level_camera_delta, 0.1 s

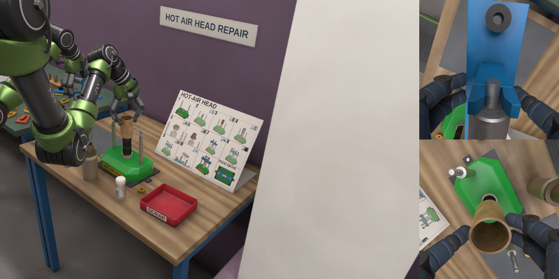R -248 492 1041, 0 100 0, -88 0 -47, 39, tips 0 -29 145, 12 27 146, -12 28 147. L -473 464 1186, 0 100 0, 29 0 96, 47, tips 0 32 145, 12 -32 147, -12 -32 146. Base. Camera 706, 5 46 89, 99 -10 0

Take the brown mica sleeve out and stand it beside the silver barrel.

R492472479500496500485t500508498i500493498m500493499 L500498500500500500485t500474492i500524493m500523493 B500500500
